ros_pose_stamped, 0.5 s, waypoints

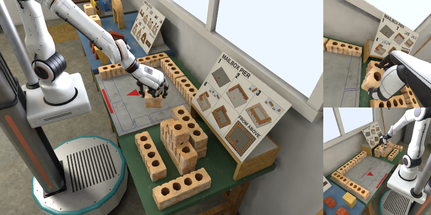R 479 -249 234, 4 9 -100, 89 -46 0, 52, tips 22 17 177, 21 117 178, 9 64 89, -14 61 79, -31 59 72. Base. Camera 167 -1084 961, 29 68 -67, 92 -40 -1
pose: {position: {x: 0.4788, y: -0.2494, z: 0.2337}, orientation: {x: -0.853, y: -0.520, z: -0.041, w: 0.027}}
gripper: {position: 0.0518}
thumb: {thumb_x: 0.0216, thumb_y: 0.0172, thumb_z: 0.1766}
index: {index_x: 0.0214, index_y: 0.1171, index_z: 0.1782}
middle: {middle_x: 0.0089, middle_y: 0.0636, middle_z: 0.0892}
ring: {ring_x: -0.0143, ring_y: 0.0607, ring_z: 0.0792}
little: {little_x: -0.0311, little_y: 0.0594, little_z: 0.0717}
base: {forward: 0.0000, left: 0.0000, turn_left: 0.000}

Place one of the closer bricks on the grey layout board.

pose: {position: {x: 0.4293, y: -0.1852, z: 0.1236}, orientation: {x: -0.712, y: -0.700, z: -0.036, w: 0.038}}
gripper: {position: 0.0367}
thumb: {thumb_x: 0.0237, thumb_y: 0.0452, thumb_z: 0.1725}
index: {index_x: 0.0236, index_y: 0.0894, index_z: 0.1749}
middle: {middle_x: 0.0089, middle_y: 0.0630, middle_z: 0.0895}
ring: {ring_x: -0.0148, ring_y: 0.0604, ring_z: 0.0796}
little: {little_x: -0.0303, little_y: 0.0590, little_z: 0.0722}
base: {forward: 0.0001, left: 0.0000, turn_left: 0.000}
